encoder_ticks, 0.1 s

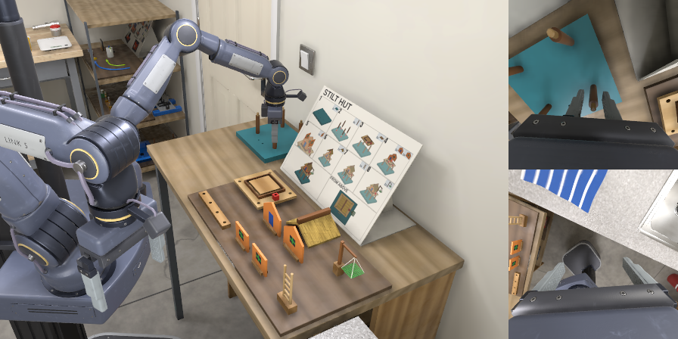R joints 23 -12 2 96 -18 88 9, 290 -402 303, 0 0 -100, -50 -87 0, 110. L joints 36 37 10 71 -26 64 -17, 496 497 67, 0 0 -100, 2 -100 0, 34. Torso joints 573. Base. Camera 511 -907 827, -5 84 -54, 100 6 0
2308,1914,2076,3139,1840,3054,2150,110,2456,2473,2162,2856,1747,2779,1849,34,573,0,0,2048

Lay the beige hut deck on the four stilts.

2308,1914,2075,3139,1840,3054,2149,110,2447,2449,2165,2838,1755,2821,1842,74,573,0,0,2048
